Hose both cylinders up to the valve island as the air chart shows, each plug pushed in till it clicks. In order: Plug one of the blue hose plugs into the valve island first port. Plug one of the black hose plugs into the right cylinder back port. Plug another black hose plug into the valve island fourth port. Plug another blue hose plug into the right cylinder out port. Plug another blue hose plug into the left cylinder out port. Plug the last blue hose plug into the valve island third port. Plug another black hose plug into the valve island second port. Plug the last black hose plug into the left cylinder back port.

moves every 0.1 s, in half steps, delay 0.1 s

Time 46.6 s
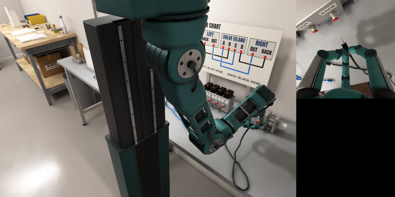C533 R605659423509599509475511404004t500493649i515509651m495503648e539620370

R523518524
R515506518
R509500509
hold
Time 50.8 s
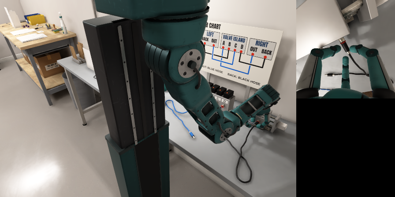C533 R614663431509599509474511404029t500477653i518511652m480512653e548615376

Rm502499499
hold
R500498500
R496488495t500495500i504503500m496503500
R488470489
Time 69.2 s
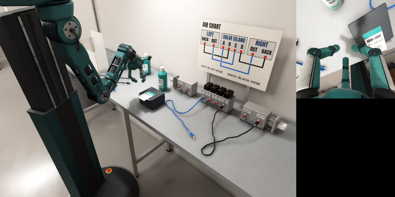C533 R479643522515598509467513406036t500474652i523513652m477513653e429624456

R604504455500528496500
R600506446498530497500
R596508439499530498500
R591510430497528499500
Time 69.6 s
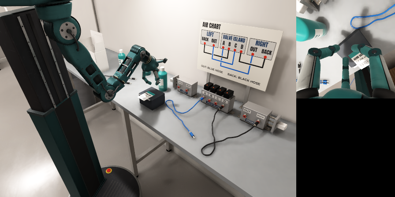C533 R501644512518598505449513415036t500474652i523513652m477513653e437622457

R586512426497528499500
R580514421497528499500
R575516415497528499500
R567518410496528500500
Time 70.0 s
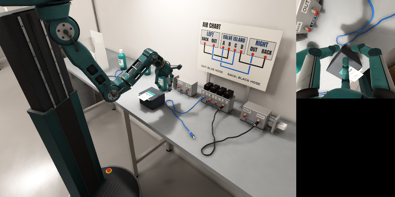C533 R521647494517598499431512429036t500474652i523513652m477513653e445620454

R559520405497528502500
R553522402497526502500
R546524399497526502500
R538526397495526503500
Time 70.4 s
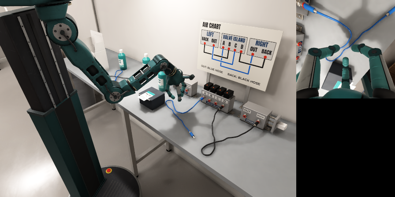C533 R531651476515599495419509442036t500474652i523513652m477513653e449620450

R532528394496526505500
R523530392496526505500
R516530392496526505500
R508530397497524507500
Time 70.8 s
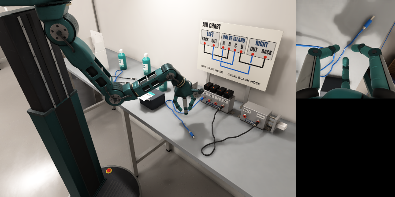C533 R537657453510599490409504458036t500474652i523513652m477513653e452619444

R502528407499522505500
R497524429498516504500
R495518454498512504500
R498508478
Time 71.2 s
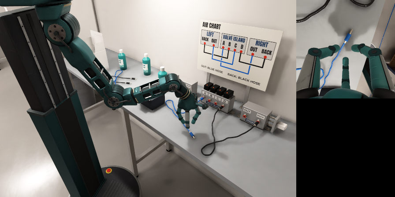C533 R537663436504599488404500471036t500474652i523513652m477513653e453619439

hold
hold
hold
R503522493499496498500
R507542489499494498500
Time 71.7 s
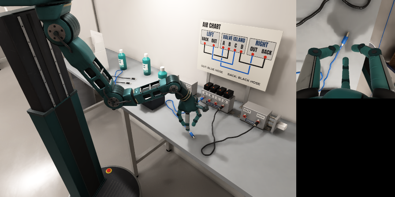C533 R537664434504599487404500472036t500474652i523513652m477513653e453619438

R506550487500496500500
R505542490t500502500i498499500m503499500
R503528493t500504500i496498500m504497500
R502516499t500504500
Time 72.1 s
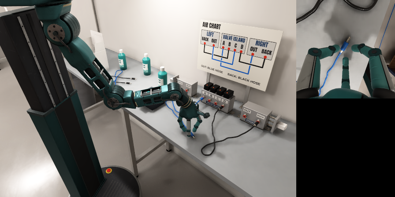C533 R538672432504599487405500470035t500474652i522513652m478513653e453619437

Rt500504500i496498500m504498500
Rt500504500i496498500m503498501
Rt500504500i496498500
R500508500t500504500i496498500m502499501
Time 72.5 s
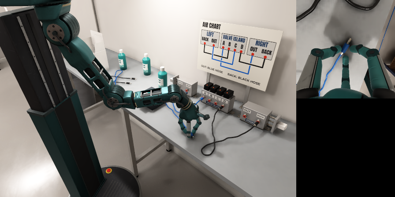C533 R538674432504599488405500470024t500479652i518510652m484509651e453618437

Rt500504500i496498500m502499501
Rt500499500i496498500m502499501
R499508498t500499500i499500500m502499501
Rm502499501
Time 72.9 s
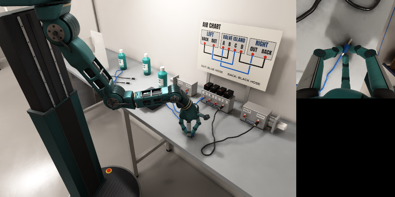C533 R538674432505599488405501470017t500482652i515509653m487507651e453618437

Ri498499499m498501501
Rt500512494i483490490m512493492
Rt500524486i469482477m526485480
Rt500532479i464479467m534480468
